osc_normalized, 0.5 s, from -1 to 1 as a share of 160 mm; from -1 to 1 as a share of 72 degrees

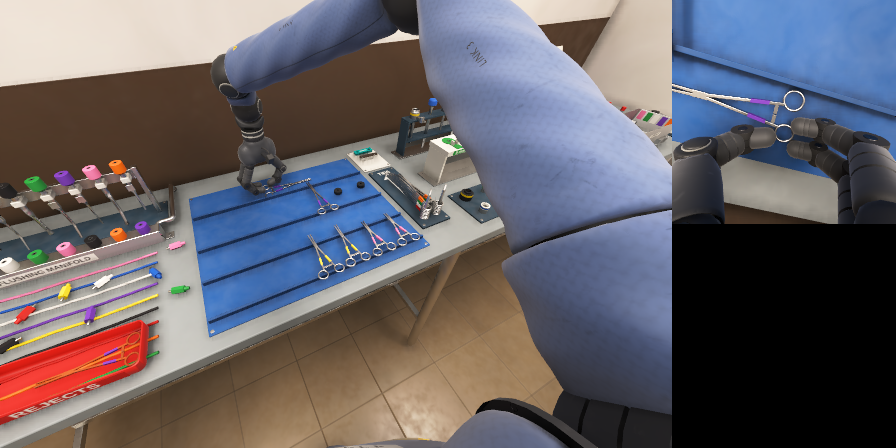R 888 29 3, 1 0 -100, -41 91 0, 15, tips 0 -21 158, 15 17 160, -15 15 160. Base. Head -14 44. Camera 137 -23 538, 69 -17 -70, -24 -97 0

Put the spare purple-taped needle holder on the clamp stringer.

[-0.003, -0.001, 0.023, 0.000, 0.000, 0.000, 1.00, 0.000, 0.025, -0.007, 0.000, -0.023, -0.011, 0.000, -0.019, -0.008, 0.000, 0.000, 0.000, 0.000, 0.000]
